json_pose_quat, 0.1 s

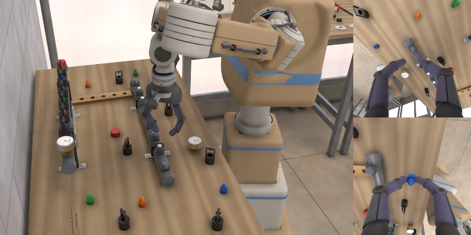R 309 -247 91, 0 1 -100, -96 -27 0, 15, tips 0 -18 145, 0 14 146. L 289 271 180, 0 0 -100, 97 -26 0, 27, tips 0 22 146, 0 -21 147. Base. Camera 239 1190 840, 2 -83 -56, -100 -2 1
{"right": {"position": [0.309, -0.247, 0.091], "rotation": [0.002, -0.796, 0.606, 0.002], "gripper": 0.015, "thumb": [0.000, -0.018, 0.145], "index": [0.000, 0.014, 0.146]}, "left": {"position": [0.289, 0.271, 0.180], "rotation": [0.000, -0.794, -0.608, -0.001], "gripper": 0.027, "thumb": [0.000, 0.022, 0.146], "index": [0.000, -0.021, 0.147]}, "base": [0.000, 0.000, 0.000]}

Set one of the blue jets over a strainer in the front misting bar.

{"right": {"position": [0.332, -0.195, 0.102], "rotation": [0.000, -0.796, 0.606, 0.002], "gripper": 0.000, "thumb": [0.000, -0.007, 0.141], "index": [0.000, -0.001, 0.140]}, "left": {"position": [0.290, 0.272, 0.179]}}
